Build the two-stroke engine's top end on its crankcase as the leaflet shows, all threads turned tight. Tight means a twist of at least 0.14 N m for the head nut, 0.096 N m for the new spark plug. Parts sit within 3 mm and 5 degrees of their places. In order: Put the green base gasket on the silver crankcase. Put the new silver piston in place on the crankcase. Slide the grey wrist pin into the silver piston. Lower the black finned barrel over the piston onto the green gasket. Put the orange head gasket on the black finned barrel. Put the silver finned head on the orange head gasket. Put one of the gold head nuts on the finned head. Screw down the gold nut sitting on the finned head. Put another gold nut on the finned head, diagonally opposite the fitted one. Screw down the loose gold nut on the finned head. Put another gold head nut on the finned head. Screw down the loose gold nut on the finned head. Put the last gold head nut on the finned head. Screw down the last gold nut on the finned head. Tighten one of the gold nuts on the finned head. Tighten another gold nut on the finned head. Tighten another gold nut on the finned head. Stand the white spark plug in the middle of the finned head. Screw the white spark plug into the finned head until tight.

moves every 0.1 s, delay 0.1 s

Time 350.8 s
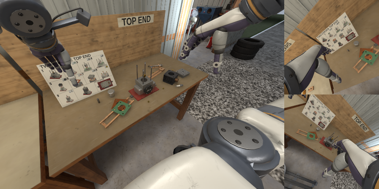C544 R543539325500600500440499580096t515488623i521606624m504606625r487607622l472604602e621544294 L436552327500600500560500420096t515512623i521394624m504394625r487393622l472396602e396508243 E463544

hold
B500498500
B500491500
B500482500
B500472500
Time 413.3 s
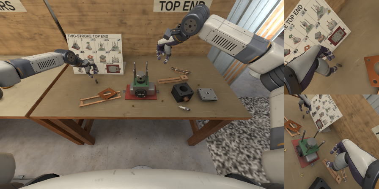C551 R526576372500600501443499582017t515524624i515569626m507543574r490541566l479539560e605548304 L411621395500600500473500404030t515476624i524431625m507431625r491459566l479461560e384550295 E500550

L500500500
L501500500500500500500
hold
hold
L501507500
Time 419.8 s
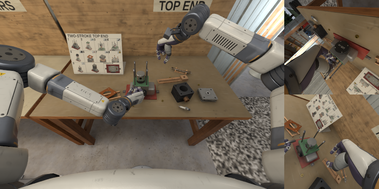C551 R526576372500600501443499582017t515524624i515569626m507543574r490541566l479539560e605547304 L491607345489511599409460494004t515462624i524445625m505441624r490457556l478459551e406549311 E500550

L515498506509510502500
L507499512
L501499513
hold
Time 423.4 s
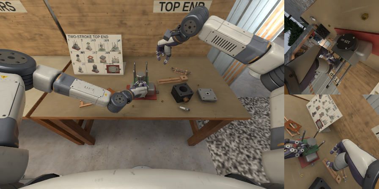C551 R526577372500600501443499582017t515524624i515569626m507543574r490541566l479539560e605548304 L496607359503504600409458504004t514462624i524446625m505441624r490457556l478459551e404548310 E500550

L500500507
L500500507
L500500505
L500500503
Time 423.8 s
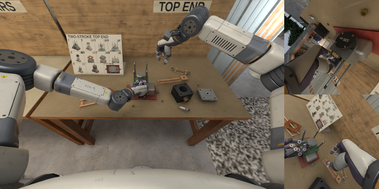C551 R526577372500600501443499582017t515524624i515569626m507543574r490541566l479539560e605548304 L496607362503504600409458504004t514462624i524446625m505441624r490457556l478459551e405548310 E500550

hold
hold
Lt501486496m501510496
hold
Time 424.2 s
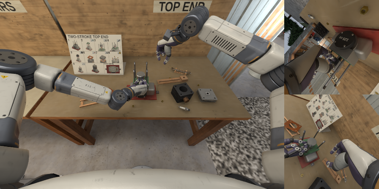C551 R526577372500600501443499582017t515524624i515569626m507543574r490541566l479539560e605548304 L496607363503504600409458504004t514462624i524446625m505441624r490457556l478459551e405548310 E500550

hold
hold
hold
Lt501492498i499503499m499505498
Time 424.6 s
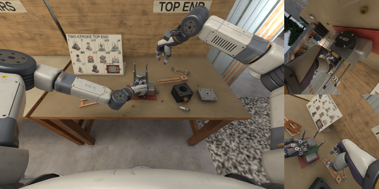C551 R526577372500600501443499582017t515524624i515569626m507543574r490541566l479539560e605548304 L496607363503504600409458504004t514462624i524446625m507441625r490457556l478459551e405548310 E500550

Lt500500499i499500500m500501500
Lt500502500i500498500m500498500
Lt500504500i500496500m501496500
Lt500506500i501493500m500494500r500501502l500501501
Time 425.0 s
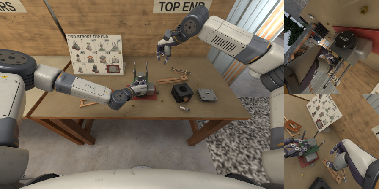C551 R526577372500600501443499582017t515524624i515569626m507543574r490541566l479539560e605548304 L496607363503504600409458504008t514465624i523444625m507439625r490457556l478459551e405548310 E500550

Li500492501r500502504l501502505
Lt501503500i500495501m499497500r500501503l501501504
Lr500501506l501502504
L502500497l501501504
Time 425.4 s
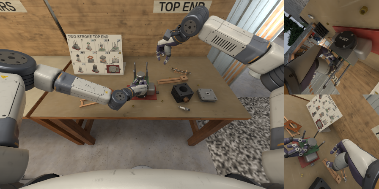C551 R526577372500600501443499582017t515524624i515569626m507543574r490541566l479539560e605548304 L496607363503504600409458504019t515470625i524436626m507436625r490459560l478460555e405548310 E500550

L503499492m499498501r500501505
L504500487m499498501r500500502l500499503
L503500485m500502501r500500502l500500501e501501501
L502500488m500502500l500500501e501499501
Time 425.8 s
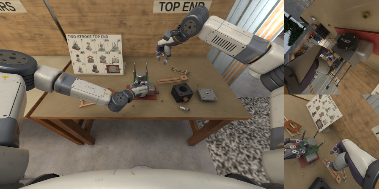C551 R526577372500600501443499582017t515524624i515569626m507543574r490541566l479539560e605548304 L497607358503504600409458505020t515470625i524436626m506434626r490460565l479461559e405549310 E500550

L501500494e501498501
Le502499501
L500500500m500501500
hold
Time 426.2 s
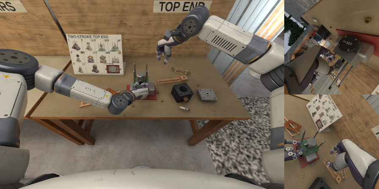C551 R526577372500600501443499582017t515524624i515569626m507543574r490541566l479539560e605548304 L498607356503504600409458504019t515470625i524436626m506436626r490460566l479461559e406549311 E500550

hold
Lt515494500i501487501m501495502r500501501
Lt538477491i503461498m501472505r500502515l500501504
Lt548459476i503438485m500442498r496477547l497492529
Lt535447462i501441476m498429484r493425548l487457544
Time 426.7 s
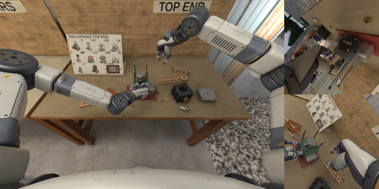C551 R526577372500600501443499582017t515524624i515569626m507543574r490541566l479539560e605548304 L497607356503504600409458504024t532464624i525421627m507428629r491461570l479462560e406549311 E500550

Lt504445456i500459474m497441474r492396513l480425526
Lt488463470m498468479r496419485l481429500
Lt490484487i500496496m499492493r500472486l494461487
Lt496500501i496512511m500506505r501497498l500485489
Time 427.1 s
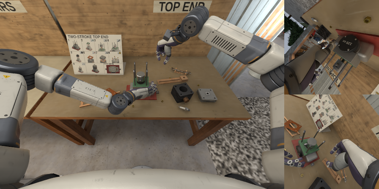C551 R526577372500600501443499582017t515524624i515569626m507543574r490541566l479539560e605548304 L497607356503504600409458504030t562400576i526359600m504352608r482365607l460394599e406549311 E500550

Lt499514510i491541526m499546520r501526515l502502501
Lt490528514i491572526m500589502r503568511l507538513
Lt479540509i496577513m502592465r506592477l515573496
Lt468545496i499551501m503557453r506569451l515570468
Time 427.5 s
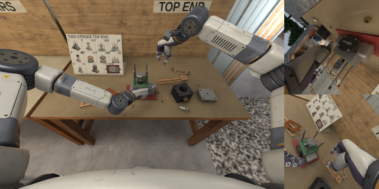C551 R526577372500600501443499582017t515524624i515569626m507543574r490541566l479539560e605548304 L497607356503504600409458504000t551416587i517412628m504422622r485411620l465406602e406549311 E500550

Li500521497l505539458
Lt486518495i500505499m500503490r501505480
Lt494505498i500503499m500501494r500501493l504500491
Lt497502498i500505498m500500495r500500496l501500497
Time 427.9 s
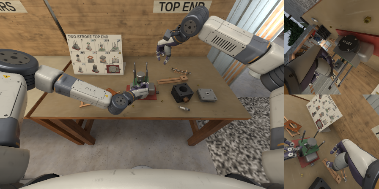C551 R526577372500600501443499582017t515524624i515569626m507543574r490541566l479539560e605548304 L497607356503504600409458504000t524454582i517448626m506457579r490460570l477461562e406549311 E500550

L500501503
L500501507
L500501510i500503499
L500502510
